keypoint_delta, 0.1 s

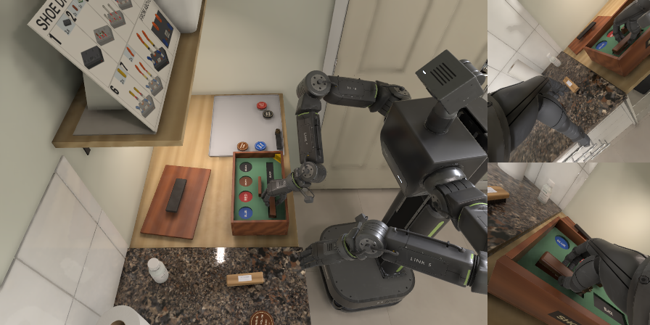R 70 1002 619, -17 98 -4, -98 -17 3, 18, tips 12 23 104, 20 53 105, 5 54 105, -8 34 48, -18 34 43. L 188 898 368, 0 100 0, 99 0 -11, 81, tips 13 10 103, 18 -89 104, 3 -90 105, -11 -90 102, -24 -88 86. Base. Camera 1088, -2 78 63, 100 3 0

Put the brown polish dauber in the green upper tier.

R502502502490497501518503500t501512497i499493498m500494498r500500500l500500500 L500500501500500499500500499 B500500500
